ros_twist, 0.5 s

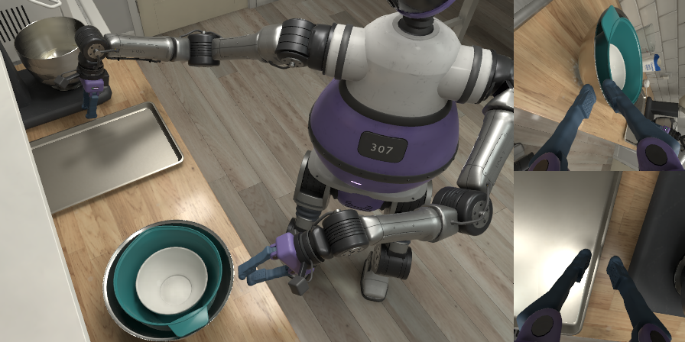R 226 -805 65, 22 -22 -95, -71 -71 0, 26. L 611 -212 146, 35 -76 -55, 10 -55 83, 13. Camera 974 -87 970, -59 -18 -79, -29 96 0

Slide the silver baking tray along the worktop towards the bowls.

right_twist: {linear: {x: 0.012, y: -0.018, z: -0.052}, angular: {x: 0.00, y: 0.00, z: 0.00}}
right_gripper: {position: 0.026}
left_twist: {linear: {x: 0.000, y: 0.000, z: 0.000}, angular: {x: 0.00, y: 0.00, z: 0.00}}
left_gripper: {position: 0.013}
